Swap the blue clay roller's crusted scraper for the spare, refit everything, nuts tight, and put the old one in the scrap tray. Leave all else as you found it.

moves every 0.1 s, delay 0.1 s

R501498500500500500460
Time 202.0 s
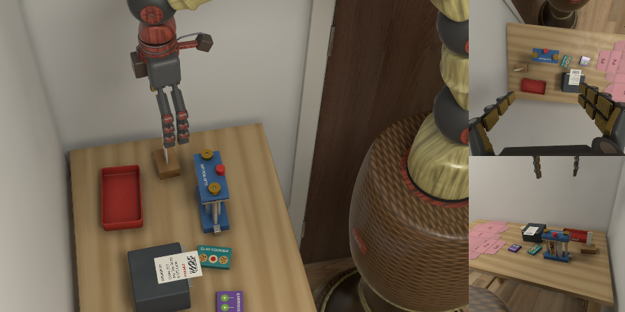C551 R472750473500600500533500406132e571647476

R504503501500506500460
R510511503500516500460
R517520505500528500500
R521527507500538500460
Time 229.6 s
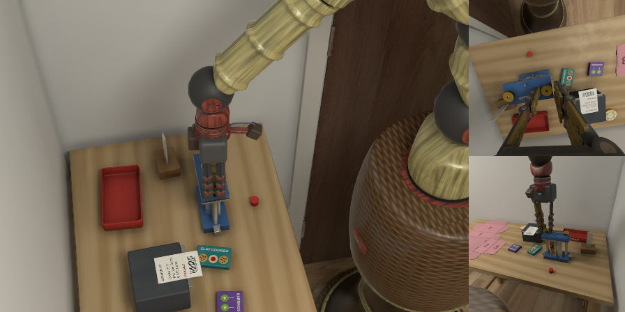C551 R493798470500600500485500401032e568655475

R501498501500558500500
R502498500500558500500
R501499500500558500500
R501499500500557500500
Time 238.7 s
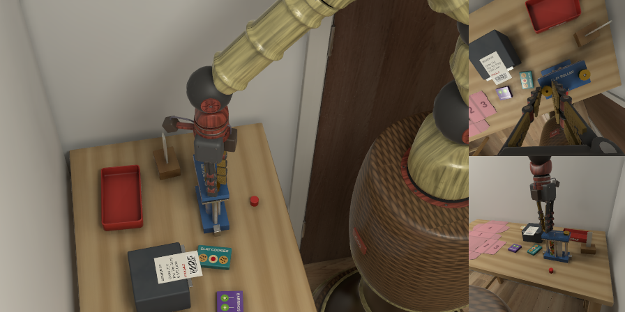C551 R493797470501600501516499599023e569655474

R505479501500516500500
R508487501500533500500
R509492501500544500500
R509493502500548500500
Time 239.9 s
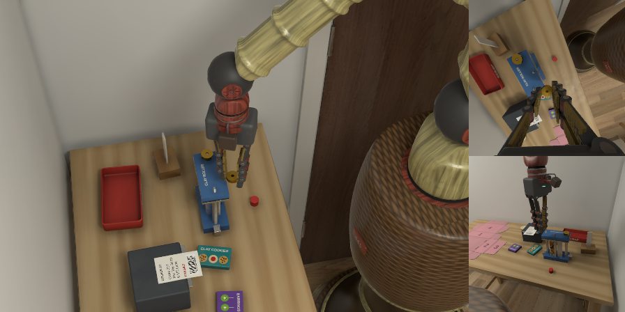C551 R504792471500600500593500464023e579651476

R512524502501551500500
R511526502500551500500
R512528502500551500500
R512528502500551501500
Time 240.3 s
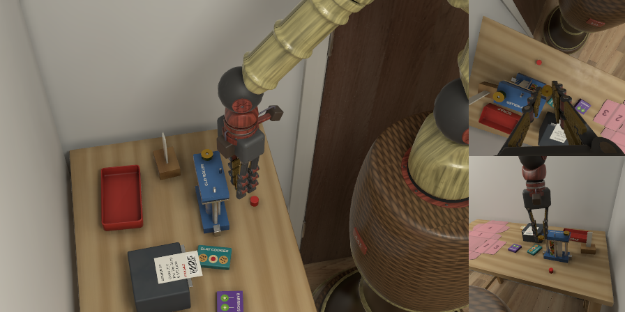C551 R508803472501600500545500411023e575654475

R512528502501551501500
R511528502501551500500
R512528501500551500500
R512528502500551500500
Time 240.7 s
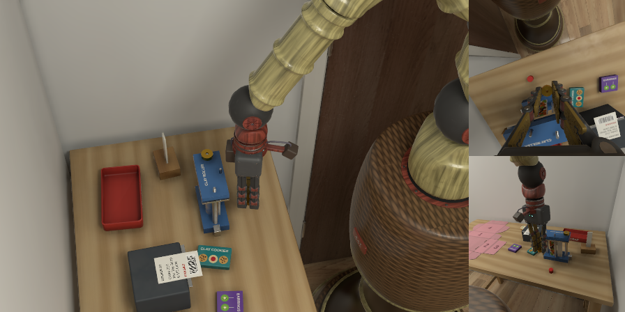C551 R512815472501600500473501404023e568659475

R512527502500551500500
R511526502500548500500
R508522501500538501500
R506518501500527501500
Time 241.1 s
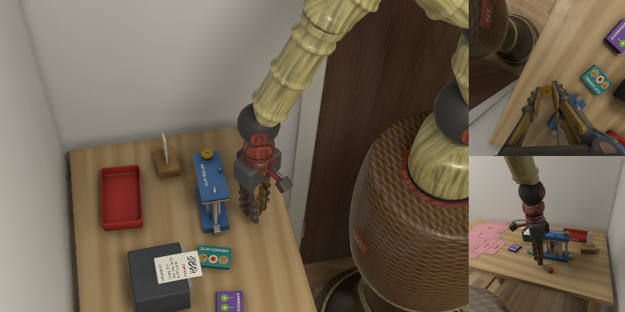C551 R517827473501600500417501444023e561665475

R504513501500514500500
R503510501500505500514
R501504500
hold
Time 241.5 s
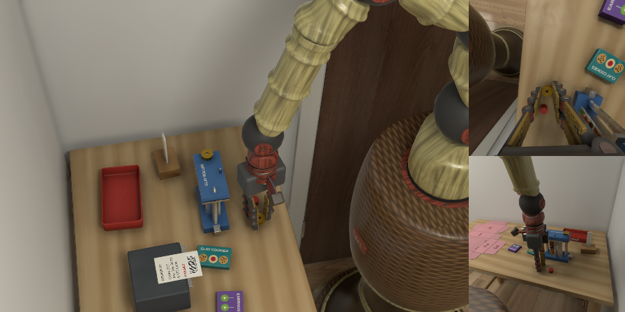C551 R518833473500600500408500460023e558668475

hold
hold
hold
hold
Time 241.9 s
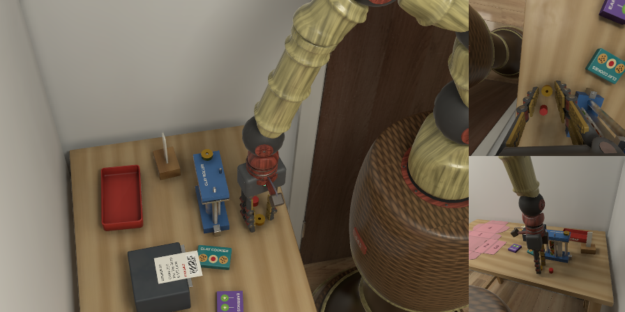C551 R518833473500600500408500460037e558668475

hold
R500485501500502500500
R498469502500505500500
R494454504500510500500
R493447507500516500500
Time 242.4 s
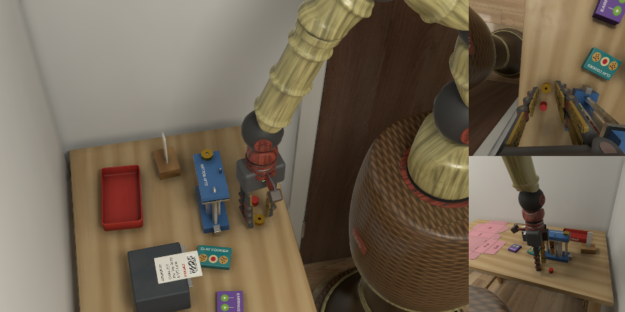C551 R517825473500600500407500464037e566661476

R490443508500519500500
R488444508501522499500
R484451511501530499500
R479460514500539499500
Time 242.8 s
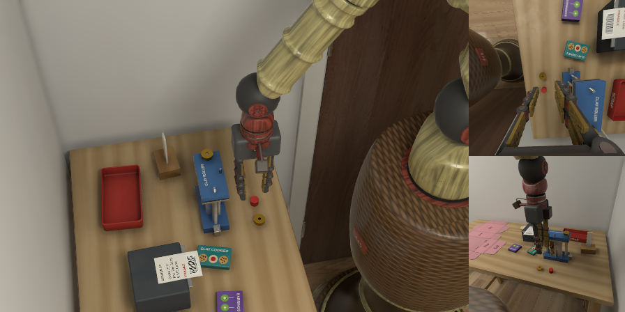C551 R512803477500600500400500493037e579652477

R475474518500546499500
R472487519500549499500
R473496519501551500500
R474498518501551500500
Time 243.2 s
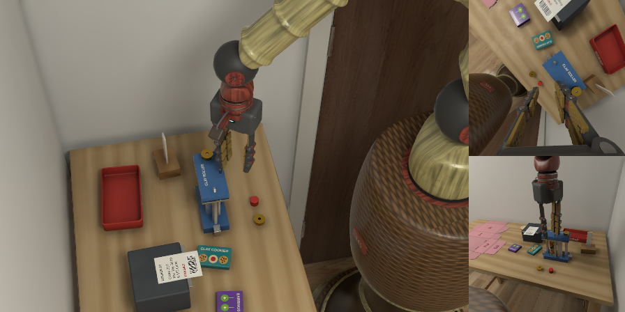C551 R501794484501600500417501556037e575652480

R476498518501550500500
R478499517501547501500
R483503513501536501500
R489508508500523501500
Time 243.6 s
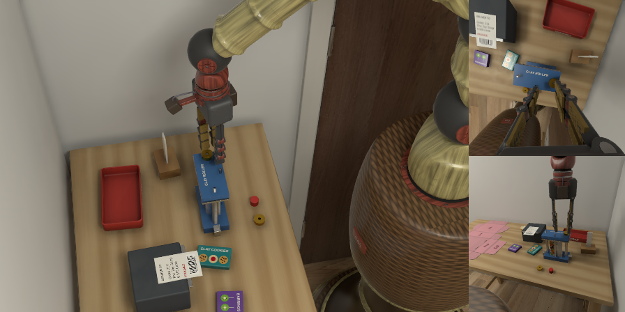C551 R491794491501600500473500596037e568655483

R495511503500511500500
R499511501501503501475
R501507500
hold
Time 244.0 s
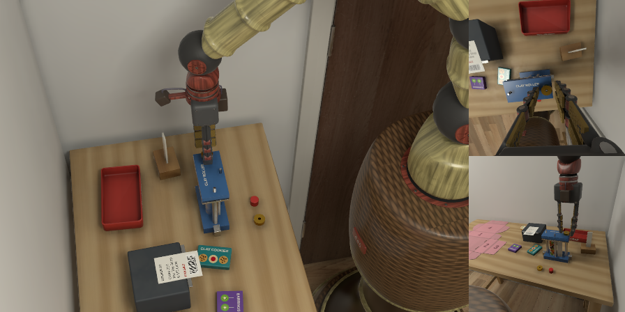C551 R488799493500600500487500599037e564658484

R502498499
hold
hold
hold
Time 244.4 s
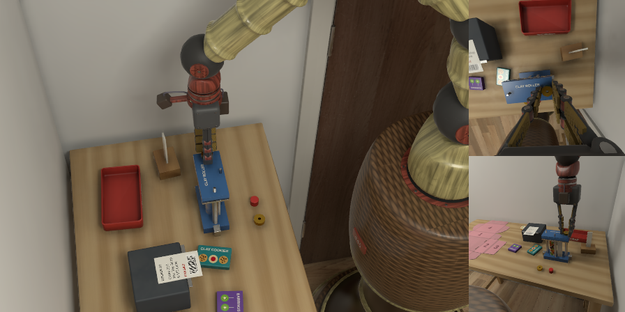C551 R489799492500600500486500599024e564658483

hold
hold
R501498501500475500500
R501498501500450500500
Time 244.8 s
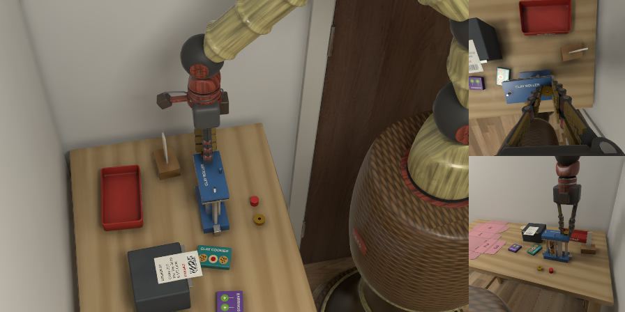C551 R489799492500600500484500599023e564658483

R501498501500438500500
R501498501500438500500
R501498501500438500500
R501498501499437500500
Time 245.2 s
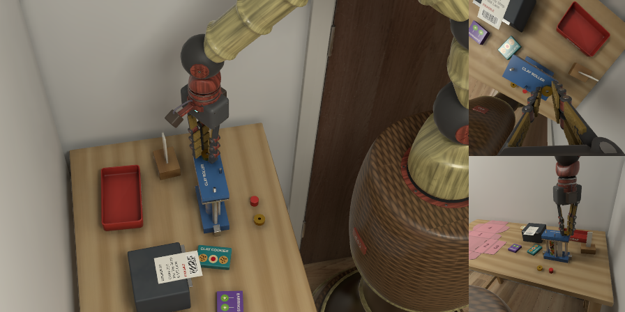C551 R489799492500600501415500552023e564658483

R500498501499437500500
R500498501500437500500
R500498500500438500500
R500498500500438500500
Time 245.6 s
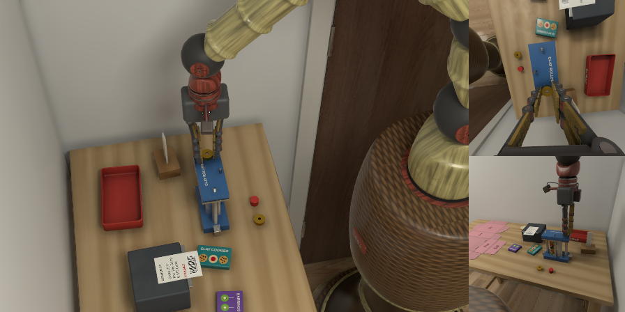C551 R489799492500600500406500466023e564658484

R500498500500437500500
R500498500500437500500
R501498500499438500500
R501498500499438500500
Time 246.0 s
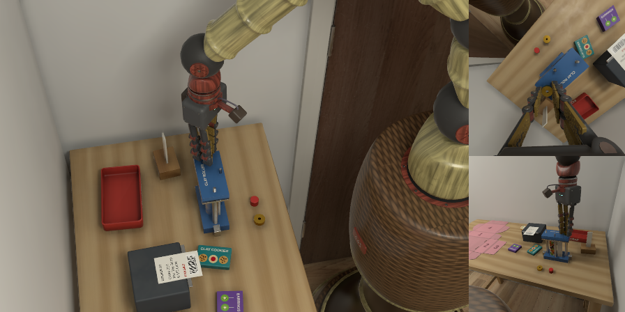C551 R489799493500600500468500405023e564658484

R501498500499438500500
R501498500499438501500
R501498499499438501500
R501498499499438500500
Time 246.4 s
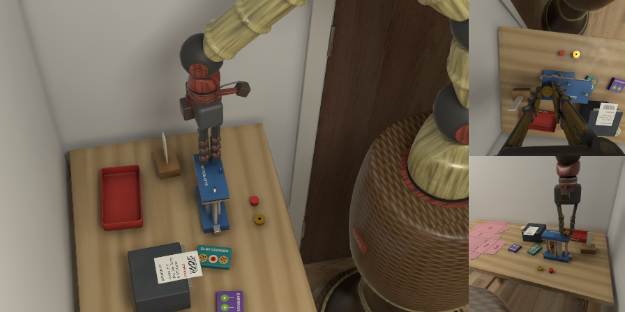C551 R489799493500600500554500416023e565658484

R501498500500438500500
R502498500500438500500
R502498500500438500500
R502498500500438500500
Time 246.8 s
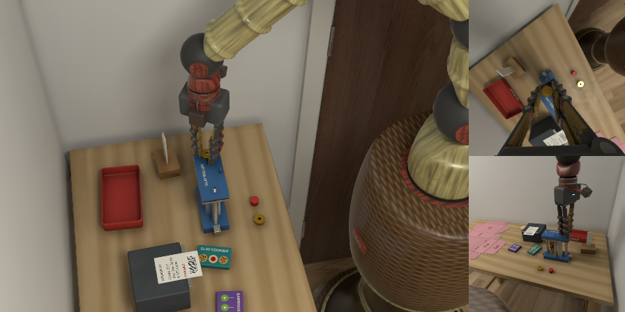C551 R489799492500600500599500489023e564658484

R502498500499438500500
R502498500499438500500
R502498500500438500500
R502498500500442500500
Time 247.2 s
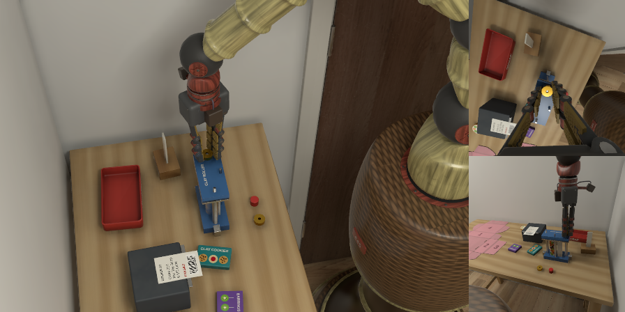C551 R489799492500600500571500571023e564658484

R502498501500463500500
R502498501500485500500
hold
hold
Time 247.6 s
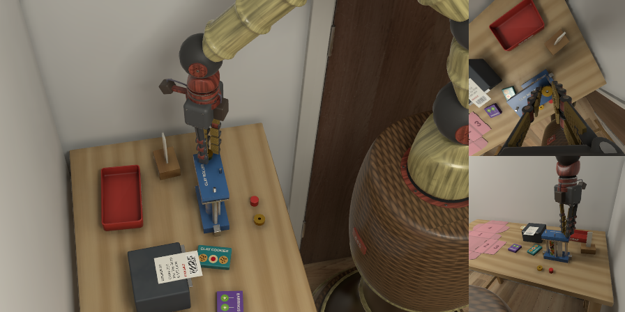C551 R489799492501600500533500594023e564658484

R501498500500500500500
hold
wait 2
R501498501500501500510
R502498501500504500509
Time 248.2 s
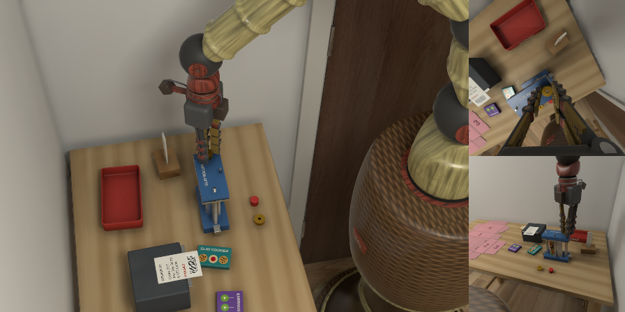C551 R489799492501600500533500594023e564658483

R502498501500523500500
R502498501500545500500
R501498501500556500500
R501498500501558500500
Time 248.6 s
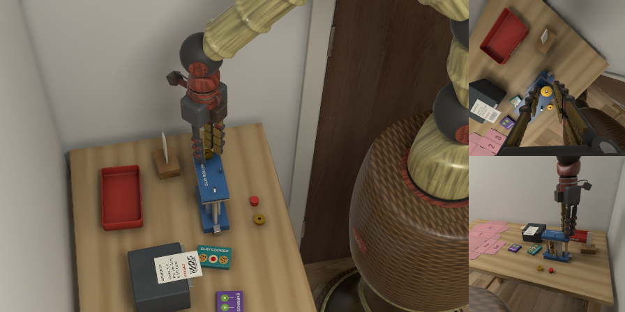C551 R489799493500600499576500565032e564658484

R501499499501558500500
R501499499501558500500
R501498499500558500500
R501498500500558500500
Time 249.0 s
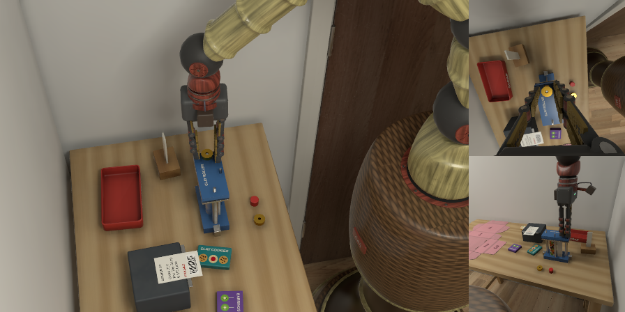C551 R489799492500600500599500487032e564658484

R502498500500558500500
R502499500500557500500
R501498500500557500500
R501498500501558500500
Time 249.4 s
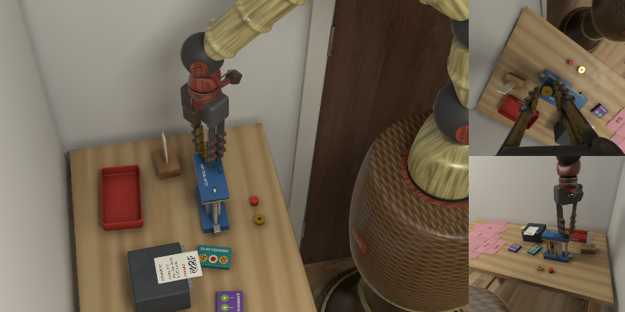C551 R489799493500600499557500418032e565658484

R501498500501558500500
R501499499500558500500
R501499499500558500500
R501499500500558500500
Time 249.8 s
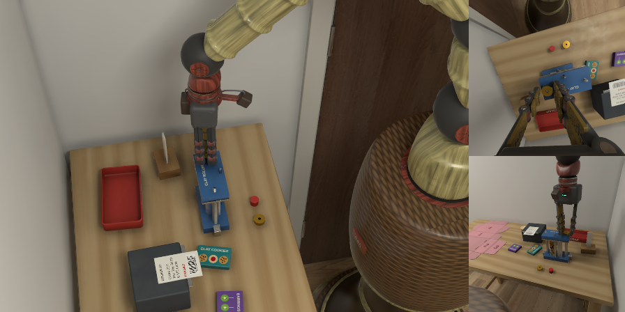C551 R489799492500600500477500403032e565658484

R501498500500558500500
R502498500500558500500
R502498499500558500500
R501498499500558500500
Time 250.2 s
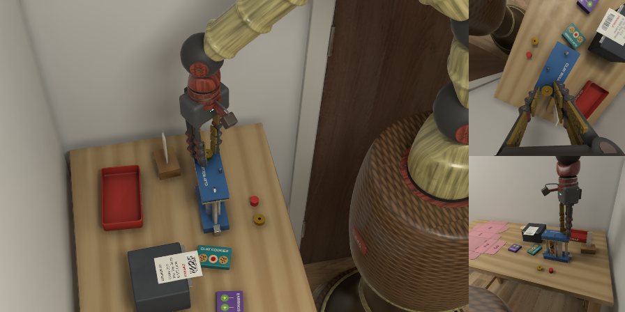C551 R489799493500600500412500452032e565658484

R501498500500557500500
R501499500500557500500
R502499500500558500500
R501498499500558500500
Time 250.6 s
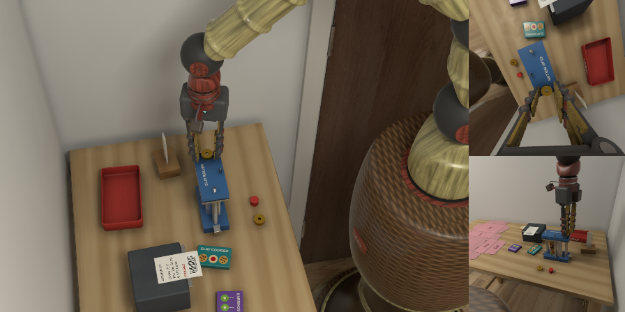C551 R489799493500600500405500532032e565658484

R501498500501558500500
R501498500501558500500
R502499499500558500500
R501498499500554500485
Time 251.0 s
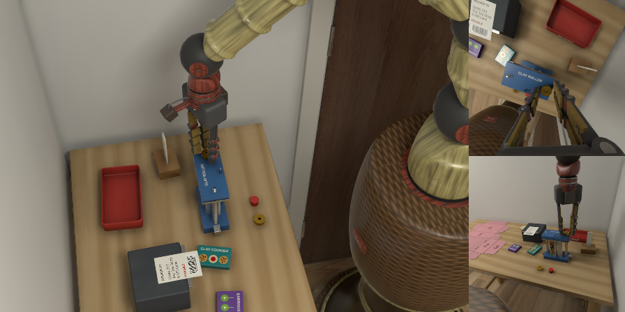C551 R489799493500600500461500592032e565658484

R501498500500534500500
R501498500500509500500
R502499500500477500500
R502499500500452500500
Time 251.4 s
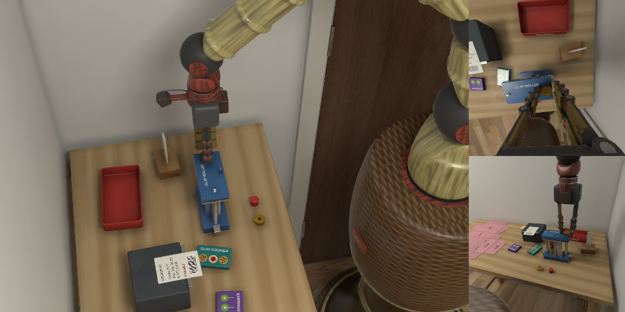C551 R489799493500600500476500597031e564658484

R501498499500440500500
R501498500500438500500
R501498501500438501500
R501498501499438501500
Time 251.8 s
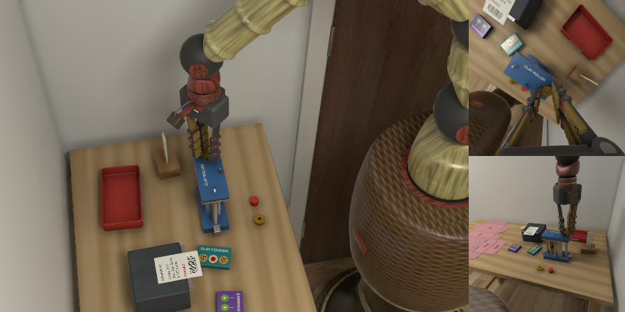C551 R489799492500600501410500544023e565658483

R500498501499438500491
R500498501500438500500
R500498500500438500500
R500498500500438500500
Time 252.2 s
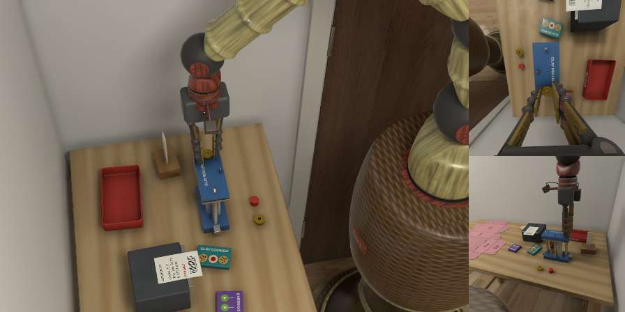C551 R489799492500600500409500458023e564658484

R500498500500438501500
R500498500500437501500
R501498500499437500500
R501498500499438500500
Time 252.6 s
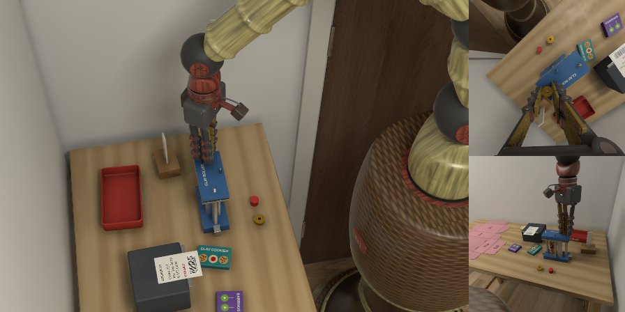C551 R489799493500600500477500403023e564658484

R501498500499438501500
R501498500499438501500
R501498500499438500500
R501497500500438500500
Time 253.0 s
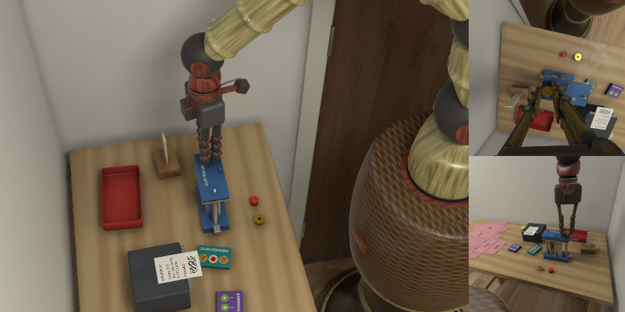C551 R489799493500600500561500421023e565658484

R501497500500438500500
R502497500500438500500
R502497500499437500500
R502497500499437500500
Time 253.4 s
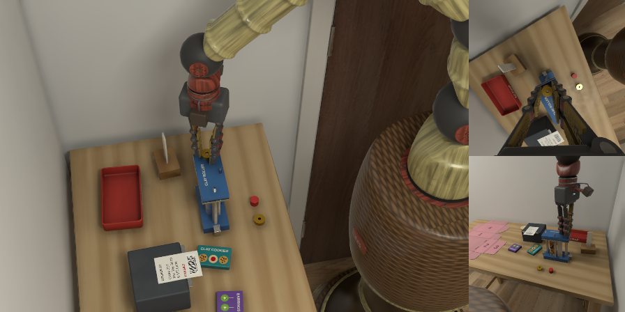C551 R489799492500600500600500499023e565658484

R502497500500438500500
R502497500500438500500
R502497500500438501500
R502497501500442501500
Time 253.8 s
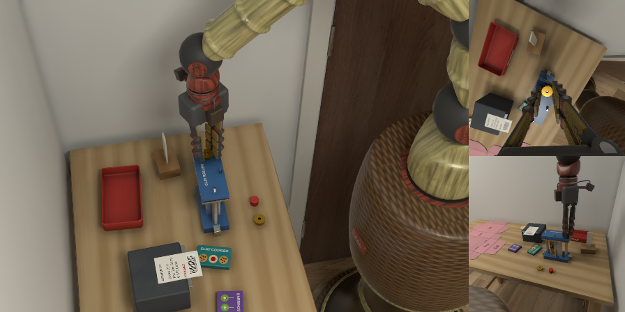C551 R489799492500600500563500577023e565658484

R502497501500462500500
R502497501500485500500
hold
hold
